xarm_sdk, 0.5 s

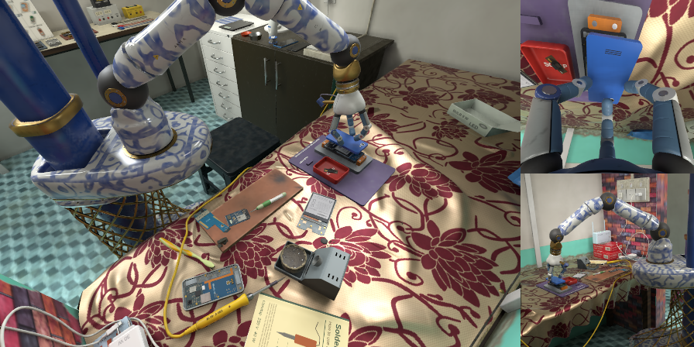R 675 -8 80, 19 -21 -96, 95 28 13, 41, tips 0 -33 146, 25 23 146, -15 9 141. Base. Camera 385 -590 541, 0 71 -71, 100 -6 -6
arm.set_servo_cartesian([675.2, -7.6, 80.0, 172.5, 14.8, 104.7])
arm.set_gripper_position(242)
arm.move_thumb(0.0, -33.3, 146.2)
arm.move_index(24.9, 23.0, 145.5)
arm.move_middle(-15.3, 8.8, 140.9)
base.move(0.0, 0.0, 0.0)

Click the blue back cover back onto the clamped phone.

arm.set_servo_cartesian([671.6, -15.5, 75.7, 173.6, 14.9, 105.3])
arm.set_gripper_position(153)
arm.move_thumb(0.0, -21.9, 142.5)
arm.move_index(15.0, 8.6, 140.7)
arm.move_middle(-15.6, 9.2, 141.0)
base.move(0.3, 0.1, 0.0)
